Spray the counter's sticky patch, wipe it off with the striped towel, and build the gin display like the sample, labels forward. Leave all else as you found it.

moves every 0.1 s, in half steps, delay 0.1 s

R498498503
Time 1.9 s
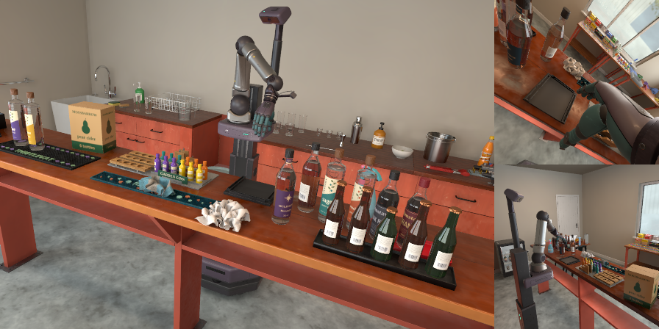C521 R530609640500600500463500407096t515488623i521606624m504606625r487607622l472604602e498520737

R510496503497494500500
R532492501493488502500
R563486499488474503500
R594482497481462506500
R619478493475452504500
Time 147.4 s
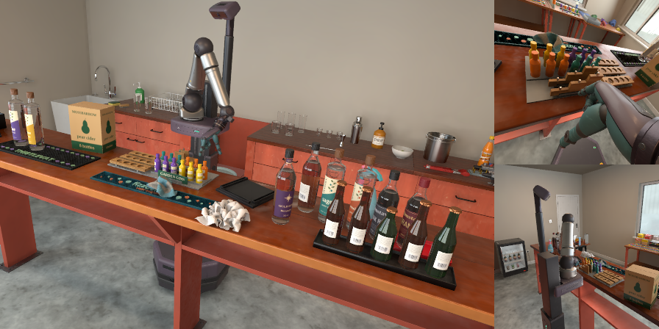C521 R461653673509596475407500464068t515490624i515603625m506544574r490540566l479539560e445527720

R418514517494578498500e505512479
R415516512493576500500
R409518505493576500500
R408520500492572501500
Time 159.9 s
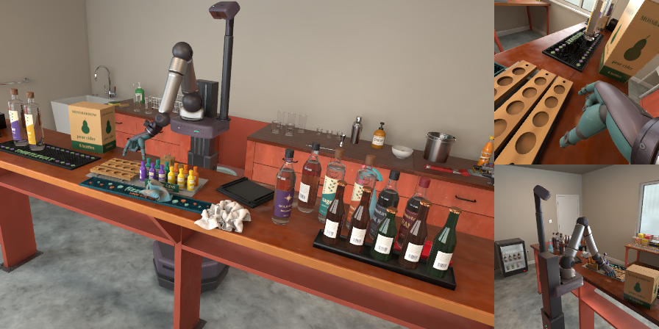C521 R370662664491594467404500527068t515490624i516604624m506543580r490539569l479539561e421534705

Rt500498499i505502500m498555545r496541554l497523545
Rm499554530r495568542l492558540
Rt500499500m500538509r497558519l492563518
Rm500519500r502528502l496539500
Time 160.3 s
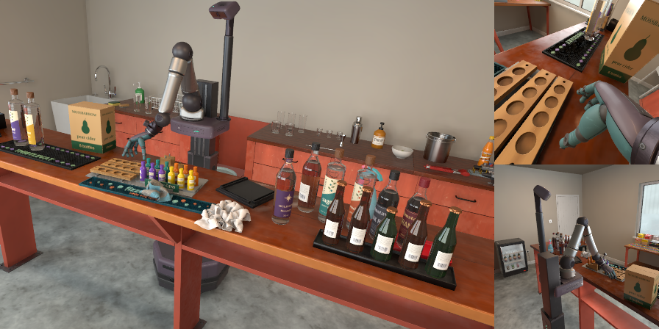C521 R370662664491594467404500527096t515488623i521603625m504597626r485597624l472587609e421534705

Rr502510498l500515495
Rl500506497
R499496504t500501500i500502499m500501500r500503499
R505480511
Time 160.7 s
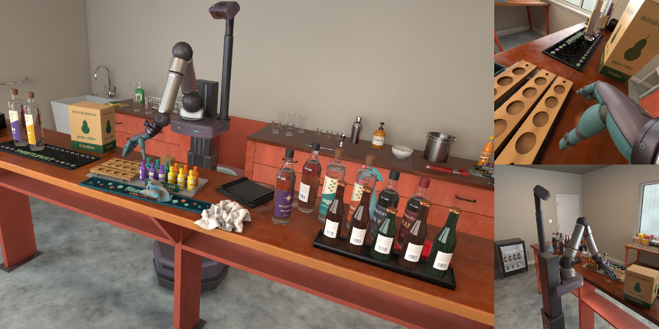C521 R370662664491594467404500527096t515488623i521603625m504606625r487606622l472602603e421533705

R511456518496502502500
R523422529493504502500
R532394541489506505500
R538374550489508505500
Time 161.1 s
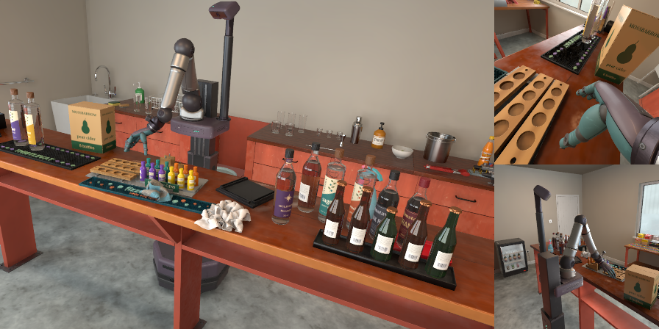C521 R373651667489593464404500529096t515489623i520601626m504606625r487606622l472603603e423526717

R541362552488508506500
R543358554488510506500
R543358554488510506500
R543362554489508505500
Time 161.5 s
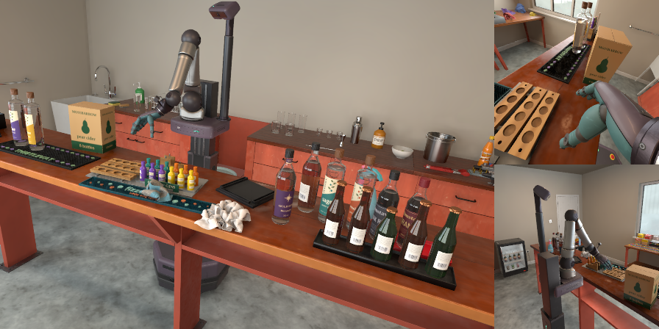C521 R379628675483589458406498534096t515489623i520601626m504606625r487606622l472603603e427517746

R539372548489508505500
R531394543492506504500
R522420531493504502500
R513452517496502502500
